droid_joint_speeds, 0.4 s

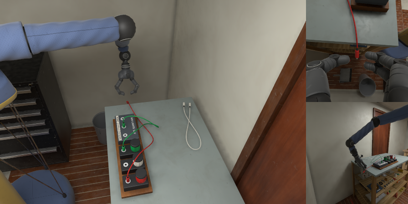R joints 88 35 -124 80 -81 9 3, 707 -432 41, -37 -26 -89, -63 77 4, 37, tips 0 -30 159, 15 29 160, -15 30 160. Torso joints 892. Base. Camera -282 -1120 1056, 66 33 -67, 46 -88 3

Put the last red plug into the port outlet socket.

[0.01, -0.08, -0.20, -0.04, 0.13, 0.08, -0.04, 0.84, 0.000, 0.016, -0.008, 0.000, -0.014, -0.006, 0.000, -0.014, -0.006, 0.000, 0.000, 0.000, 0.000]
